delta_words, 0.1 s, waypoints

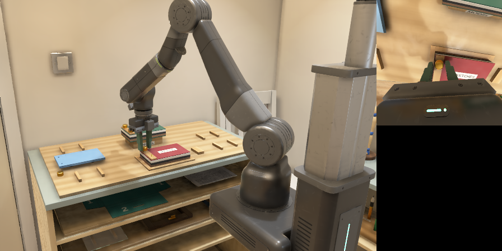R -167 481 1217, 1 100 0, 71 0 71, 30. Base. Camera 550, 0 31 95, 100 -1 0

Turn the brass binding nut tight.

R near 1 tipaway 0 close 14 B500500500
